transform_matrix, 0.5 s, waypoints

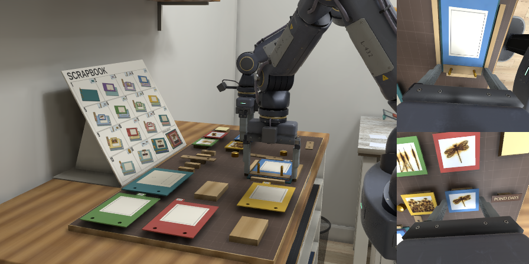R 535 -284 39, 0 0 -100, 1 -100 0, 77. L 391 53 35, 0 0 -100, -100 -1 0, 103. Base. Camera 190 1128 374, 33 -92 -22, -94 -34 1
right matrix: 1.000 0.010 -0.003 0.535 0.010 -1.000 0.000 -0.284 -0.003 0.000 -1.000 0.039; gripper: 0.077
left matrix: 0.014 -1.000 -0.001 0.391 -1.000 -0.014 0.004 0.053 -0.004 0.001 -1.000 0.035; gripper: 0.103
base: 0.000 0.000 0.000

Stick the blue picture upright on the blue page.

right matrix: 1.000 0.010 -0.003 0.513 0.010 -1.000 0.000 -0.245 -0.003 0.000 -1.000 0.079; gripper: 0.067
left matrix: 0.014 -1.000 -0.001 0.412 -1.000 -0.014 0.004 0.090 -0.004 0.001 -1.000 0.079; gripper: 0.108
